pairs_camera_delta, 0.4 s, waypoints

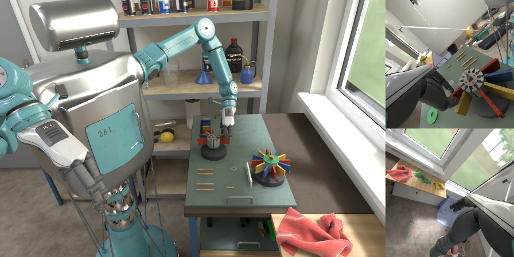R -205 109 465, 6 85 52, 81 26 -52, 96, tips 15 -12 123, 21 106 124, 4 106 125. L 155 41 1147, 3 88 48, 1 -48 88, 5, tips 15 -32 124, 16 -62 126, 7 -43 69. Base. Camera 1541, -6 -85 -52

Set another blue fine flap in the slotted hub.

L: position x=-1 y=-21 z=-10 grip=+1 thumb thumb_x=+0 thumb_y=+0 thumb_z=+0 index index_x=+0 index_y=+0 index_z=+0 middle middle_x=+0 middle_y=-1 middle_z=+5 | base forward=+0 left=+0 turn_left=+0.0
